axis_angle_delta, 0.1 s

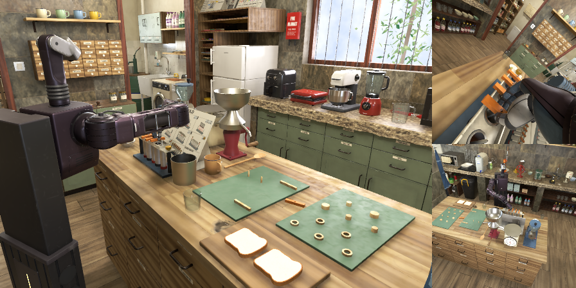R 576 51 1063, -4 2 -100, 32 95 1, 10, tips 13 27 104, 20 50 105, 6 49 106, -9 36 47, -18 35 43. Base. Camera -548 -911 1537, 83 46 -33, 48 -88 -1

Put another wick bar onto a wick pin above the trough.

position: -0.1 0.1 -0.3; rotation: -0.77 -0.50 -0.38 1.2; gripper: 0.0; thumb: 0.1 0.9 -0.3; index: -0.1 -0.4 -0.1; middle: -0.1 -0.5 -0.3; ring: 0.0 0.0 0.0; little: 0.0 0.0 0.0
base: 0.0 0.0 0.0
